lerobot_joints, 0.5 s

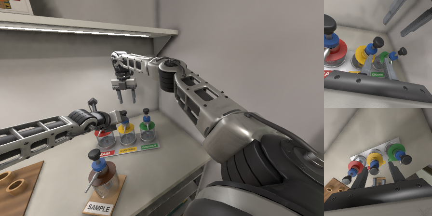R joints 107 28 -108 36 -73 96 51, 596 -336 1124, 0 0 -100, -70 -71 1, 58. L joints 95 -10 -107 61 -95 20 47, 540 -259 1067, 40 -74 -54, -68 -63 37, 30. Torso joints 471. Base. Head -48 29. Camera 101 -68 1372, 59 -65 -48, -74 -67 0
{"right_j1.pos": 106.8, "right_j2.pos": 28.4, "right_j3.pos": -108.4, "right_j4.pos": 36.1, "right_j5.pos": -73.3, "right_j6.pos": 96.3, "right_j7.pos": 50.5, "right_grip.pos": 53, "left_j1.pos": 94.8, "left_j2.pos": -10.1, "left_j3.pos": -107.4, "left_j4.pos": 61.3, "left_j5.pos": -94.8, "left_j6.pos": 20.3, "left_j7.pos": 46.7, "left_grip.pos": 28, "t1.pos": 471.2, "forward.pos": 0.0, "left.pos": 0.0, "turn_left.pos": 0.0, "pan.pos": -47.8, "tilt.pos": 28.6}

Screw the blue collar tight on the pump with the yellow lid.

{"right_j1.pos": 107.4, "right_j2.pos": 30.5, "right_j3.pos": -106.9, "right_j4.pos": 47.3, "right_j5.pos": -73.8, "right_j6.pos": 94.3, "right_j7.pos": 44.2, "right_grip.pos": 53, "left_j1.pos": 86.1, "left_j2.pos": -4.6, "left_j3.pos": -95.8, "left_j4.pos": 60.1, "left_j5.pos": -76.6, "left_j6.pos": 27.1, "left_j7.pos": 29.8, "left_grip.pos": 28, "t1.pos": 471.2, "forward.pos": 0.0, "left.pos": 0.1, "turn_left.pos": 0.0, "pan.pos": -47.7, "tilt.pos": 28.6}
